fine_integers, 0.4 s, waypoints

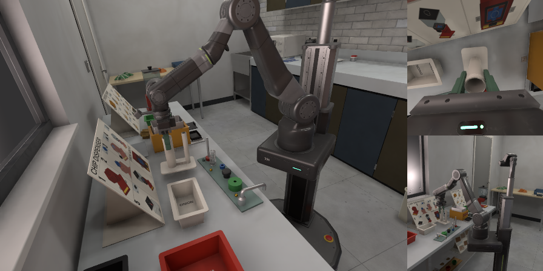R 473 -362 153, 0 0 -100, -59 -80 0, 38. Base. Camera 923 271 564, -65 -61 -45, -65 75 -9
47271,-36163,15288,-29808,9803,51,3781,0,0,0

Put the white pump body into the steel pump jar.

45630,-38551,24219,-29873,9598,71,2770,5,20,-2
